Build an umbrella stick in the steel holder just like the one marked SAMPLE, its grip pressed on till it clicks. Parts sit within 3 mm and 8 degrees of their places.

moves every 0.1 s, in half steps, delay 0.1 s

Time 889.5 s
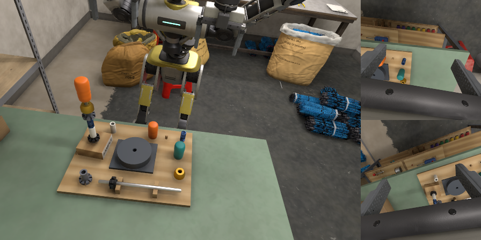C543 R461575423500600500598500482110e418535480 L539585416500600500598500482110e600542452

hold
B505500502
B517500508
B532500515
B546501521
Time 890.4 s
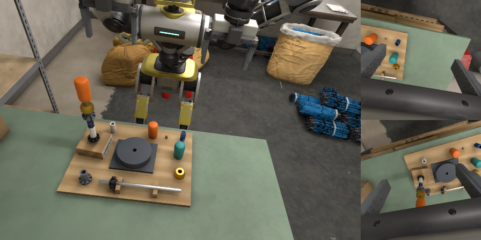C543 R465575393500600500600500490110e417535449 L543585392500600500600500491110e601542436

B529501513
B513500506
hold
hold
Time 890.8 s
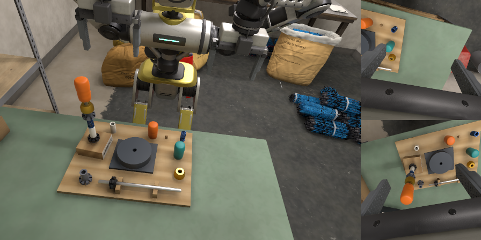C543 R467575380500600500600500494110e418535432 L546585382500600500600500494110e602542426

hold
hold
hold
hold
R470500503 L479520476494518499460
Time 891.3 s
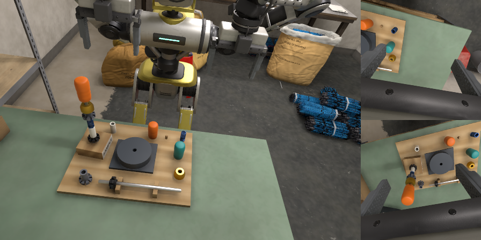C543 R467575381500600500600500494110e418535433 L546585383500600500600500494110e602542427

R439500506 L459542451488538499460
R418502507e448518526 L440556434486550499460
R416500508e450518529 L435560429484554500460
R417498511e452520529 L434562426481558503460
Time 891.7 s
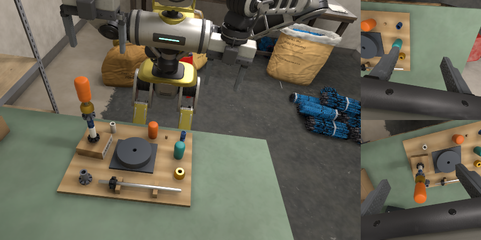C543 R456575382500600500600500494110e411538436 L538592374500600493596498471070e597544419

R417500511e455524526 L434564426480560505500
R426500509e461522523 L432564424482560508500
R439500506e471518518 L432564424484560508500
R467500502 L432562424483560510500
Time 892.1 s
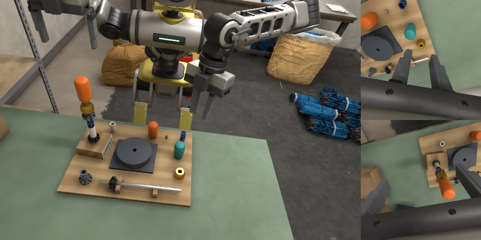C543 R439575384500600500600500494110e401542441 L524605358492598482575494434030e589550407

R487500501 L432562426485560513500
L432562426486558515500e464562452
L432564426486558515500e461568456
L433564428488560516500e454582454
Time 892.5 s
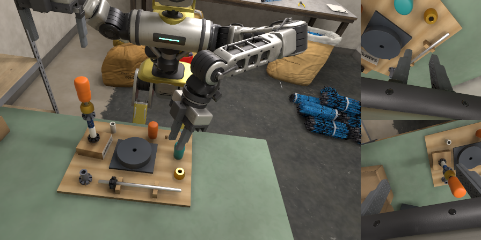C543 R435575384500600500600500494110e399544443 L510619342475595479541491409030e582562396

L438564435490558516500e448586459
L450564453492548517500e454578468
L463556473495538513500
L482532487496522507500
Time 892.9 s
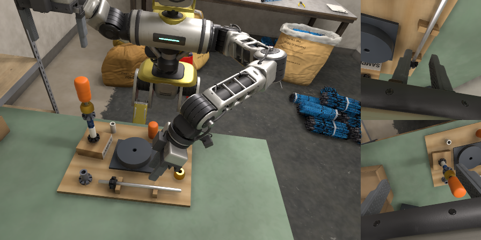C543 R435575384500600500600500494110e399544442 L497632329458590487503487401030e572579387

L495512497
hold
hold
L495520497
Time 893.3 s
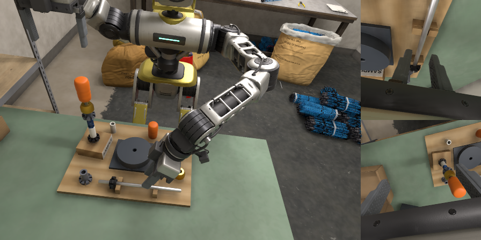C543 R435575384500600500600500494110e399544442 L495637328454588490493485401030e569584386

L486540497
L484550498
L486544497
L492526498
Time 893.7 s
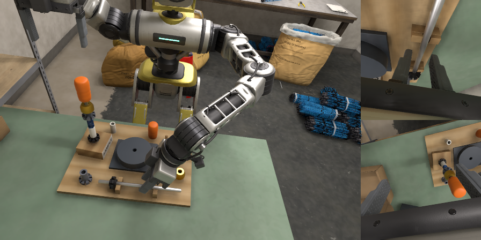C543 R435575384500600500600500494110e399544442 L493642327454588490494485401030e567588385

hold
hold
hold
L500500500500500500470
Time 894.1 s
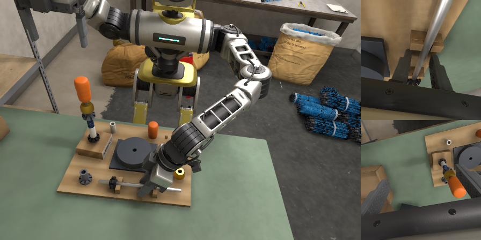C543 R435575384500600500600500494110e399544442 L491647327454588489494485401030e566590385

hold
hold
hold
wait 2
L500468500500502498500
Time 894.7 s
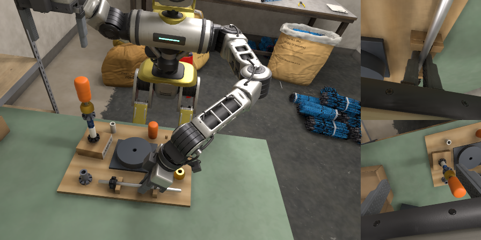C543 R435575384500600500600500494110e399544442 L491647327454588489494485401009e566590385

L499436504500506492500e485460502
L497420512499518479500e460444505
L497428522498530465500
L496440524494536457500
